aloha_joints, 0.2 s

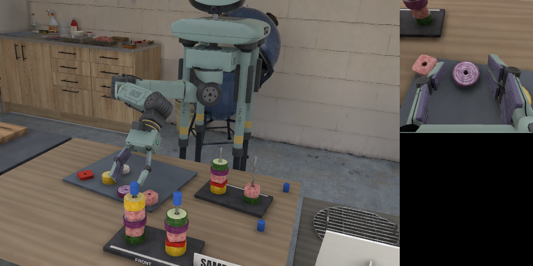R joints 55 95 -85 107 -128 65 62, 899 -11 58, 78 -1 -63, -1 -100 0, 68. Torso joints 585. Base. Camera 1672 429 526, -89 -28 -35, -31 95 5
[0.952, 1.653, -1.480, 1.864, -2.229, 1.135, 1.085, 0.56, 0.585, 0.000, 0.000, 0.000]

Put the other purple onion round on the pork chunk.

[0.946, 1.633, -1.500, 1.858, -2.257, 1.123, 1.093, 0.56, 0.585, 0.000, 0.000, 0.000]
